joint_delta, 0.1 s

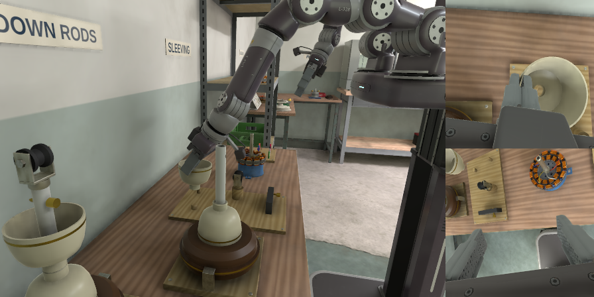R joints -3 -8 38 140 -50 -26 -123, 326 -98 340, 42 36 -84, 5 -93 -37, 94. L joints 21 73 3 77 -75 -17 50, 628 338 152, 57 -9 -82, -15 -99 0, 4. Torso joints 858. Base. Camera 380 1027 431, 20 -93 -29, -98 -22 1

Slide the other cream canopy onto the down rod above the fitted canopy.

R500499500501501500500500 L529417527573530488462496 B500500500
